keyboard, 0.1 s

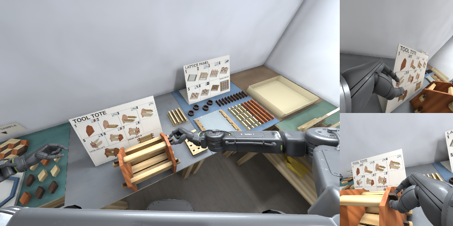R 7 535 267, -79 55 -26, -28 6 96, 7, tips 12 25 104, 13 53 105, 6 37 56, -8 35 49, -19 34 45. L -477 538 212, 94 32 6, 9 -9 -99, 8, tips 12 -25 105, 13 -53 105, 5 -36 62, -8 -33 56, -18 -33 50. Base. Camera 738, 0 78 63, 100 0 0

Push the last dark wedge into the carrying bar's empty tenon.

R> d2 r2 z4 L> x1
